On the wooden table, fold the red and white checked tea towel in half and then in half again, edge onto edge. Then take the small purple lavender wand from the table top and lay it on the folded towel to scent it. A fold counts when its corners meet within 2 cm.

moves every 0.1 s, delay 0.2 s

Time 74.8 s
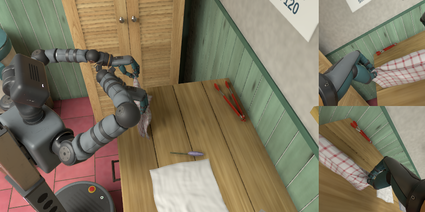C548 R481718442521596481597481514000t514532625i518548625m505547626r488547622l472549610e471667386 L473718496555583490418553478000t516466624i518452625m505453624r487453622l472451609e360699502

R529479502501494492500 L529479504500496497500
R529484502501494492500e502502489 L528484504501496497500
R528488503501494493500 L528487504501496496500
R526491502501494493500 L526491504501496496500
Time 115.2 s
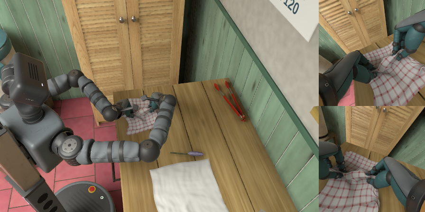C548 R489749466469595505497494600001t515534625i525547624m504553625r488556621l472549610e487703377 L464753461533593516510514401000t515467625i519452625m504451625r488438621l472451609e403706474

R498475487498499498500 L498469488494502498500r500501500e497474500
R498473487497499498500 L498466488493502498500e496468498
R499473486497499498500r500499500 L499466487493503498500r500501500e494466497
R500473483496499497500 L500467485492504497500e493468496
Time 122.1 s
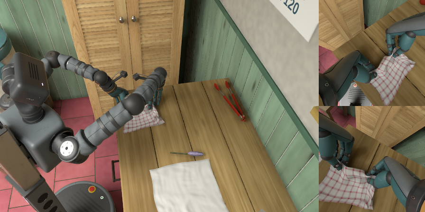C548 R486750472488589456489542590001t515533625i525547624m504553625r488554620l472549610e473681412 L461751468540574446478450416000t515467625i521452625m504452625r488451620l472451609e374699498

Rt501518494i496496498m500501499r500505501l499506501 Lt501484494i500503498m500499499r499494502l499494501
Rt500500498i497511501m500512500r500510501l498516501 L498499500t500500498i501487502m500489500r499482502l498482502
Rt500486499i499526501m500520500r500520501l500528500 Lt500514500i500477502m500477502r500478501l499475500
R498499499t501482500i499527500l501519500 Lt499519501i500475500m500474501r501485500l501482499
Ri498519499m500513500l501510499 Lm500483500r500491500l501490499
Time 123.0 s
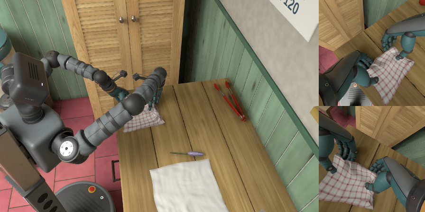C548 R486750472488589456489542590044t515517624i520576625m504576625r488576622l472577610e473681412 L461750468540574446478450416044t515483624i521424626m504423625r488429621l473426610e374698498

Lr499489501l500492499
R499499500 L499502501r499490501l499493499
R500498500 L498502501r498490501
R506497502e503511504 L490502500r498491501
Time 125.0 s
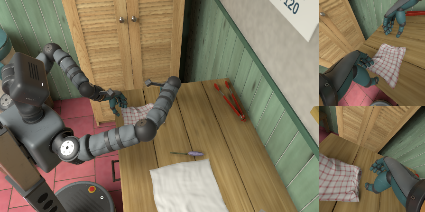C548 R502739468485599495503506600044t515517624i521576625m504577625r488576622l472578609e485690386 L454739454529594482453498412044t515483624i521424626m504423625r487423621l472421609e382681488

R502504487509505501500 L506503484510514497500
R502504487509505500500 L505503485510514496500e508497491
R502504486508505500500 L505503486510514495500
R502503487508504500500 L504503486509513495500
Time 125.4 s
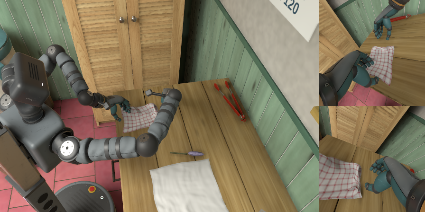C548 R504741463484598509511492599044t515517624i521576625m504576625r488576622l472578609e485694373 L457741448530595491435514425044t515483624i521424626m504423625r487423621l472421609e386679483

R502503488508504500500 L504502487508512495500
R501503489506504500500 L504502489507511495500e506506498
R501503491505504500500 L503502490506510496500e505513503
R500501495503502500500 L502502492505508496500e505515504
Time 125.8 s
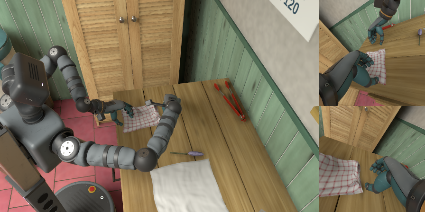C548 R505743458485596522517481597044t515517624i521576625m504576625r488576622l472578609e484699363 L460742442536593497424528441044t515483624i521424626m504423625r487423621l472421609e389680481

R499500498 L501501494504507496500e503512504
R498500499500500500500 L500501496e502508502
hold
L499499499
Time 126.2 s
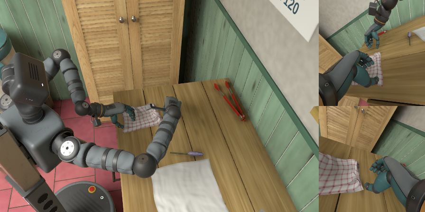C548 R506743457485596525519478596044t515517624i521576625m504577625r488576622l472578609e484700361 L461743440540592499420535451044t515483624i521424626m504423625r487423621l472421609e390685483

hold
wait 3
R498499500 L499499501
hold
hold
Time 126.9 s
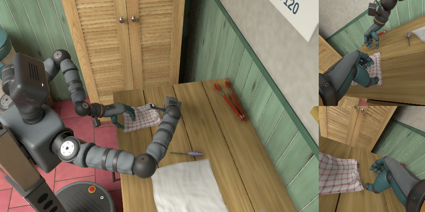C548 R506744457485596525519478596044t515517624i521576625m504576625r488576622l472578609e484700361 L462743439540592499420534451044t515483624i521424626m504423625r487423621l472421609e390685483

hold
R497508500 L499508500e503513504
R496516501 L499517500e506524505
R497517501 L499519500e505528506
R497514500 L499515500e503528506
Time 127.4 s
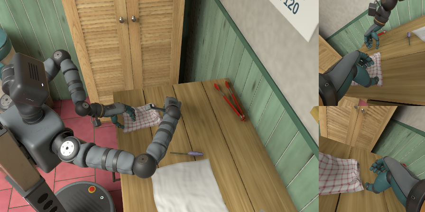C548 R505746457485596525519478596044t515517624i521576625m504577625r488576622l472578609e484701361 L462745440540592499420534451044t515483624i521424626m504423625r487423621l472421609e391690484

R497511500 L499511500e502522504
R498508500 L499509500e502516501
R497504499 L501505501e500512502
R496502499 L502502502e500510501
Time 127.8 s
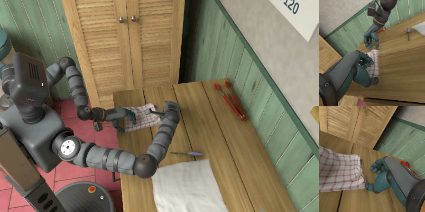C548 R505752457485596525519478596044t515517624i521576625m504577625r488576622l472578609e484702361 L462751440540592499420535451044t515483624i521424626m504423625r487423621l472421609e392700486

R495502499 L504502503e500508501
R494502500 L505502504e500502500
R494501499 L504502504e499500501
R494501498 L504502505t499502501e499501501
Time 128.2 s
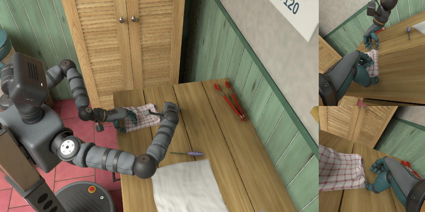C548 R504752457486596525519478596043t515519624i521576625m504577625r488576622l472578609e484702361 L464752440540592499420534451043t516481624i521424626m504423625r487423621l472421609e392702487

R495501499 L504501506t498503501e499502501
R495501499t500497501 L503501505
L501502503
Lt497502500
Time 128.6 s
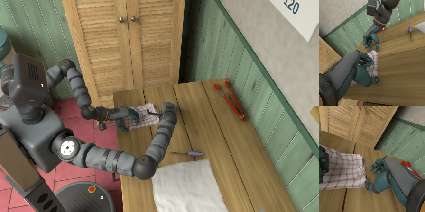C548 R502752457486596525519478596043t515519624i521576625m504577625r488576622l472578609e484702360 L466752442540592499420534451044t516482625i521424626m504423625r487423621l472421609e391702487

Rt501497500
Rt501496500
R497500499
R497493499 Lt496502500
R498484499
R496477501502501500500t501500500
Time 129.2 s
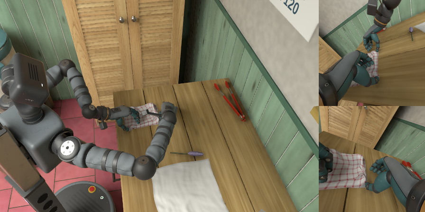C548 R502752457485596524519478596044t515517624i521576625m504577625r488576622l472578609e484702360 L466752443540592499420534451044t516482625i521424626m504423625r487423621l472421609e391702487

R492477503503503501500t500502500e498492497
R484484507505506501500
R478494509507508501500
R480504508506507502500e499506494 Lt496503500
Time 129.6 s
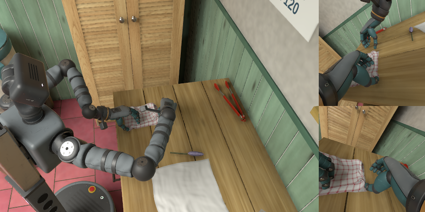C548 R500743458486595528523475594045t515516625i521576625m504577625r488576622l472578609e483700358 L466752443540592499420534451044t515482625i521424626m504423625r487423621l472421609e391702487

R485511506505504501500
R491514503503502501500
R496511500
R501506499
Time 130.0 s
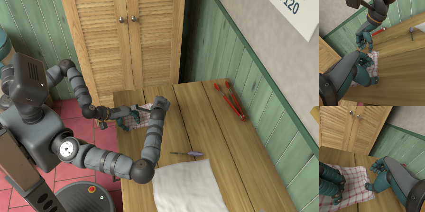C548 R492746461487592537531468590044t515517625i521576625m504577625r488576622l472578609e483702356 L466752443540592499420534451044t515482625i521424626m504423625r487423621l472421609e391702487

R503502500
R504500500 Lt497504500
R504500500 Lt497504499
R504500500
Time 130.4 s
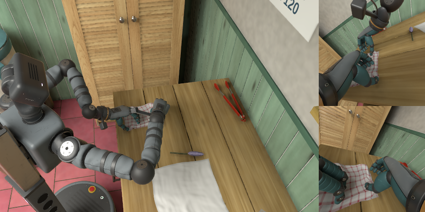C548 R493748461486592538531468589044t515517625i521576625m504577625r488576622l472578609e483702357 L466752443540592499420534451044t515482625i521424626m504423625r487423621l472421609e391702487

R504500500
R503499500
R503499500
Lt497503501
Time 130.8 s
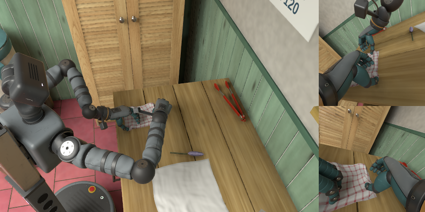C548 R496749461486592538531468589044t515517625i521576625m504577625r488576622l472578609e483702357 L466752443540592499420534451044t515483623i521424626m504423625r487423621l472421609e391702487

hold
hold
L499496500
L498489501
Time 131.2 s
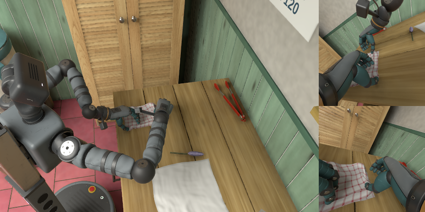C548 R497749461486592538531468589044t515517625i521576625m504577625r488576622l472578609e483702357 L466752443540592499420534451044t515482624i521424626m504423625r487423621l472421609e391702487

L496483503t500502501
R498499499 L493481505t502498500
L491485507t503497500
L490491509
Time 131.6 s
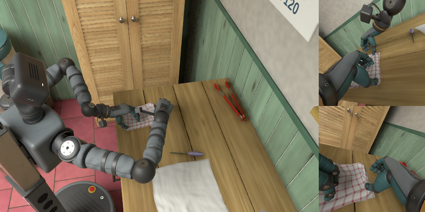C548 R497749462486592538531468589044t515517625i521576625m504577625r488576622l472578609e483702357 L465747444540592499420534451047t513486625i521424626m504423625r487423621l472421609e389699488

L493496506
hold
hold
hold
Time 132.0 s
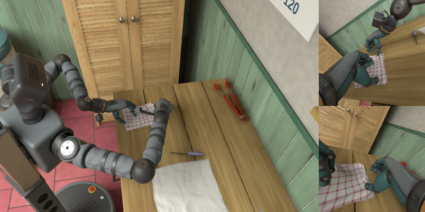C548 R497749461486592538531468589044t515517625i521576625m504577625r488576622l472578609e483703357 L463743447540592499420534451044t515483625i521424626m504423625r487423621l472421609e386697491

hold
R498490500 L498503501
R497482500499499500500 L499505501
R493485501496494499500 L499506501
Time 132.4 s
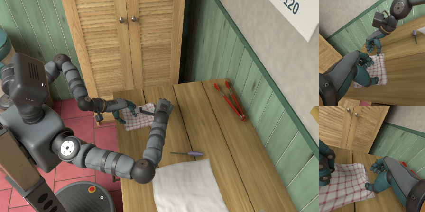C548 R497748461486592538531468589044t515517625i521576625m504577625r488576622l472578609e483702357 L463743447540592499420535451044t515483625i521424626m504423625r487423621l472421609e386698491

R488493502492489499500 L499506501e501501499
R484498503490486500500 L499506502
R483501503490484499500 L499506501
R484503503490484498500 L499506501
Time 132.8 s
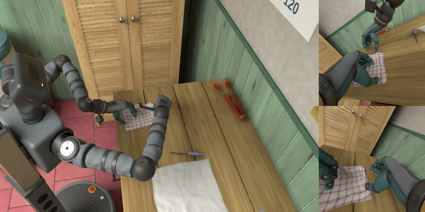C548 R494743462483594528521476595044t515517625i521576625m504577625r488576622l472578609e484700361 L463746447540592499420535451044t515483625i521424626m504423625r487423621l472421609e386698491

R485505503490486498500 L499506500
R489513501493491499500 L499506500
R494520500e502502509 L498506500
R498519499e501502504 L498506499
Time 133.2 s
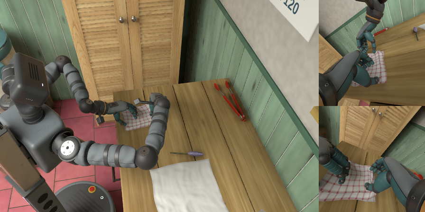C548 R487746462481598510498490599044t515517625i521576625m504577625r488576622l472578609e486698369 L463749448540592499420534451044t515483625i521424626m504423625r487423621l472421609e386701491

R498514500 L499506499
R499507500 L501503499
L503502499
Rr499501500 L505502499
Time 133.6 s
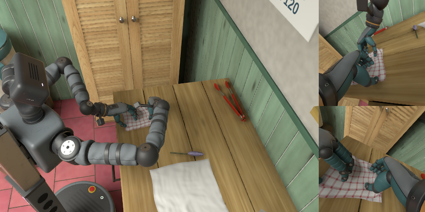C548 R487753462481598509497491600044t515517625i521576625m504577625r488576622l472578609e486699370 L463751448540592499420535451043t515482624i521424626m504423625r487423621l472421609e387702491

L505501499t500502500
Rm500499501 L505501498
Rt499501500 L504501498
L502497498
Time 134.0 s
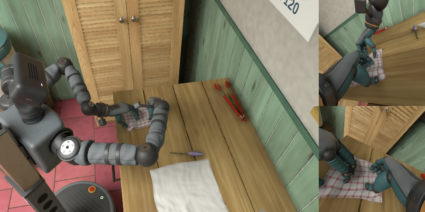C548 R487753462481598508497491600044t516517624i521576625m504577625r487577622l472578609e486699370 L465751447540592499420534451043t515482624i521424626m504423625r487423621l472421609e388702490

Rm499500500 L500492499
Rr501500500 L499487500
L498483499e498488500
Rt498501500 L497484495e501488497
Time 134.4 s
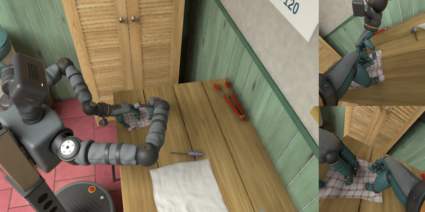C548 R487753462480598508497491600044t516517624i521576625m504576626r487577622l472578609e486699370 L466749447540592499420534451045t515483624i521424626m504423625r487423621l472421609e388701489

L497488492t500499500e503492496
L497494494
hold
Rm500501499
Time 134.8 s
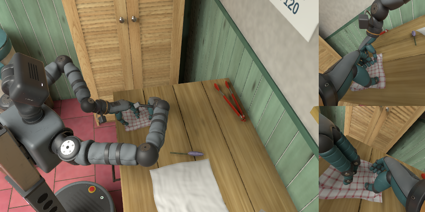C548 R487753462481598508497491600044t515517625i521576625m504576626r488577622l472578609e486699370 L466743445540592499420535451044t515483624i521424626m504423625r487423621l472421609e389697488

Rr500499500
L499501499
Rt498502499r499499500 L497507495
Rm501501500 L496513491
L496515492
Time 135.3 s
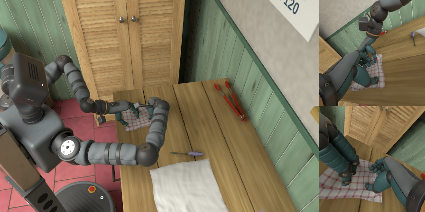C548 R487753462481598508497491600044t515517625i521576625m504576625r488577622l472578609e486699370 L466744444540592499420535451044t515482624i521424626m504423625r487423621l472421609e390698488

Rt498501500m500500501 L497515495
L498512498
Rr501500500 L498508500
L498505503
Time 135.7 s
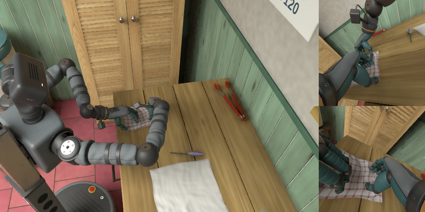C548 R487753462481598508497491600044t515518624i521576625m504577625r487577622l472578609e486699370 L465751441540592499420534451044t515482624i521424626m504423625r487423621l472421609e392702487

L498502505t500501500
L498501507
Rt498500501 L498501507
L498501506
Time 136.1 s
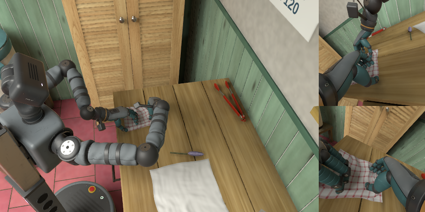C548 R487753462481598508497491600043t515518624i521576625m504576625r488577622l472578609e486699370 L464752442540592499420535451043t516481624i521424626m504423625r487423621l472421609e391703488

L498501506t498503501e496495503
L498501504e498496501
Lt497503500e499500501
Lt496503500
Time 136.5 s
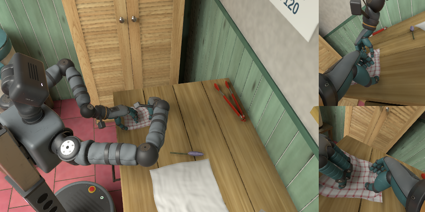C548 R487753462481598508497491600043t515518625i521576625m504576626r488577622l472578609e486699371 L464752445540592499420535451043t517481625i521424626m504423625r487423621l472421609e389701489

Rt499500499m500499499 Lt496504500
L498501501t496504500
L497501502
L496501503
L495501504t497504500
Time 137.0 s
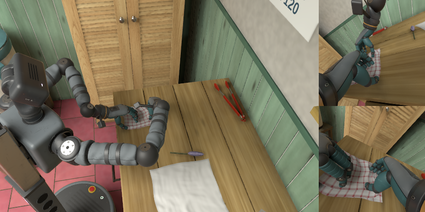C548 R487753462481598508497491600043t515518624i521576625m504576625r488577622l472578609e486699371 L464752445540592499420534451043t515482624i521424626m504423625r487423621l472421609e389702489

L495502504t497504500
Rm500500501 L495502504t497504500
L496502503
L497502502
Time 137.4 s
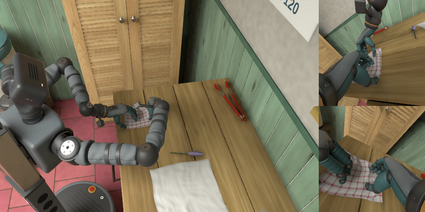C548 R487753462481598508497491600043t515518624i521576625m504576625r488577622l472578609e486699371 L462752446540592499420535451044t515482624i521424626m504423625r487423621l472421609e387702490

Rt498500501r499500500 Lt497505500
Rm500501500
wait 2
Rr501500500 L498499500
L498495498
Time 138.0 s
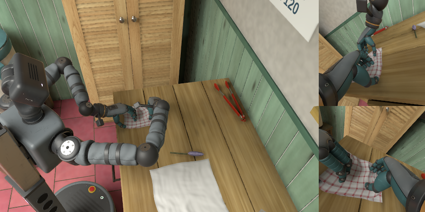C548 R487753462481598508497491600044t515518625i521576625m504576625r487577622l472578609e486699371 L462752447540592499420535451044t515482624i521424626m504423625r487423621l472421609e387702491

L496489496
Rt499500499 L494484494t501499500
L493485494t502497500
L493487495t502496500
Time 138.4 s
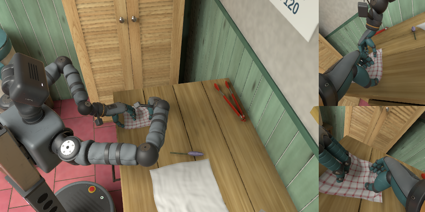C548 R487753462481598508497491600044t515518625i521576625m504576625r488577622l472578609e486699371 L461748445540592499420534451048t512486624i521424626m504423625r487423621l472421609e387699490

L494491497
L497496499
hold
Rt498500500 Lt501500500
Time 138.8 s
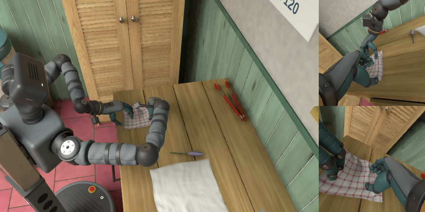C548 R487753462481598508497491600044t515517624i521576625m504576625r488577622l472578609e486699370 L459744444540592499420534451044t514483624i521424626m504423625r487423621l472421609e386697490

hold
R499496499 L502500502500501501500e499496500
R499488499r499500500 L507500507499501503500
R503481497502501500500t500500501 L512501511497501505500
R510479495504502500500r500501500 L516502513496502506500
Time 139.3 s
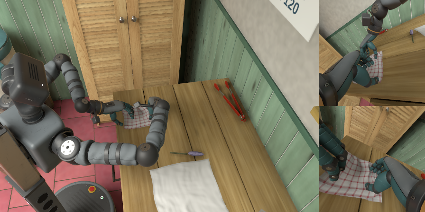C548 R487751462481598508497491600044t513517624i521576625m504577625r488577622l472578609e486698370 L461744445538593498419532452044t515483624i521424626m504423625r487423621l472421609e386696490

R518484491506504500500t501500500r501500500 L517502514497502507500
R525492488508506500500t501500500 L518501515497501507500
R527497487509506500500 L518501514496501507500
R524499488509506499500 L517501514496502507500
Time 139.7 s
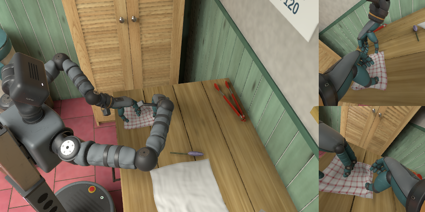C548 R495744459481597518503482598044t514518624i521576625m504577625r488577622l472578609e485700364 L469745452527596492415521452044t515483624i521424626m504423625r487423621l472421609e386696491

R520500490507505499500 L514501513497502505500e505499496
R515499492505503500500 L511501511498501504500
R509499495503502500500 L507500507498500503500
L502500503499500501500
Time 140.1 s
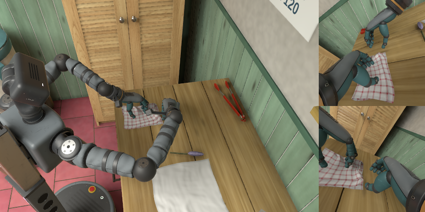C548 R505744455483594530510472595044t515517625i521576625m504577625r488577622l472578609e483704358 L475746457518597487412510454044t515483624i521424626m504423625r487423621l472421609e388696489

hold
hold
hold
hold
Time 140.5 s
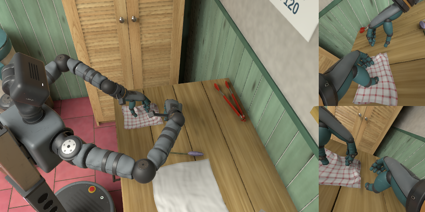C548 R506744455484594531511471595044t515517625i521576625m504577625r488577622l472578609e483704358 L476746458517598486412509454044t515483624i521424626m504423625r487423621l472421609e388696489

R497500500499503499500 L488495508501499501500
R495499501498506499500 L476490518501498501500
R492498501496510499500 L468487524501497501500
R491499502495513498500 L464486527501497501500e467489516
R491499502495515498500 L463484529501497502500
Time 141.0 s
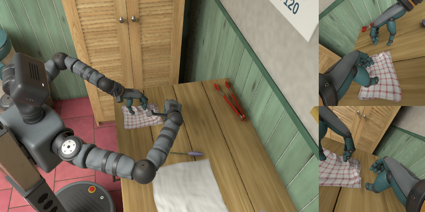C548 R505744455486595530517473595044t515517625i521576625m504577625r488577622l472578609e483703357 L470743463516598487413508452044t515483624i521424626m504423625r487423621l472421609e380694494

R491500503494516499500e500489503 L463485529501497502500
R490500503493517499500 L463485529501497502500
R490499504493518499500 L462485530501497502500
R491499504493518500500 L464485528501497502500
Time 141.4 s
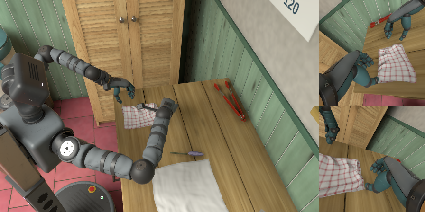C548 R502744456495597523537481591044t515517625i521576625m504577625r488577622l472578609e483699357 L454737476515598490415507448044t515483624i521424626m504423625r487423621l472421609e362690500

R492499503494518501500 L467486526501497502500
R492499503494517501500 L471488522501497502500
R491499503494516501500 L475490519501498501500e475497499
R492499503495515501500 L479491517501498501500
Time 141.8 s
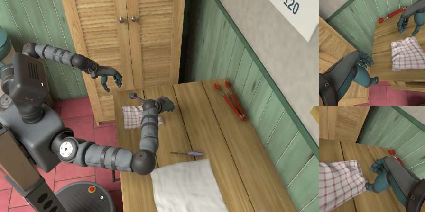C548 R499744457500599514561489579044t515517625i521576625m504577625r488577622l472578609e484694364 L439731489513599492418506444044t515483624i521424626m504423625r487423621l472421609e347690502

R493501502495513501500 L483493513
R495509501496509501500 L490496507
R497516501498506501500e501497512
R499518500 L499500499
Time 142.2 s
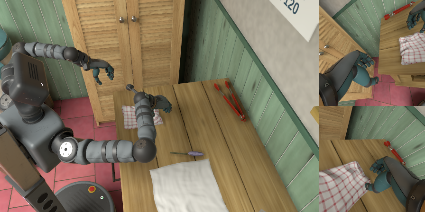C548 R496745458500600506576496565044t515517625i521576625m504577625r488577622l472578609e484691372 L430727496512599493419506442044t515483624i521424626m504423625r487423621l472421609e339689501

R499515499
R498509499
hold
hold
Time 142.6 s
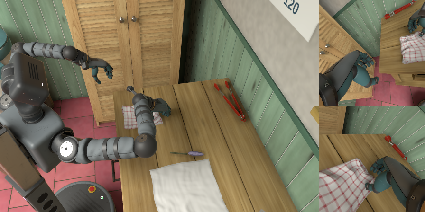C548 R496752458500600505578497562044t515517625i521576625m504577625r488577622l472578609e485692374 L430727496512599493419505442044t515483624i521424626m504423625r487423621l472421609e339689501

Rt500503500i500497500m500497500r500497500l500498500
Rt500506500i500495500m500495500r500495500l500496500
Ri500495500m500495500
Rt500505500i500495500m500495500r500495500l501496500
Rt500505500i500495500m500495500r500495500l501495500
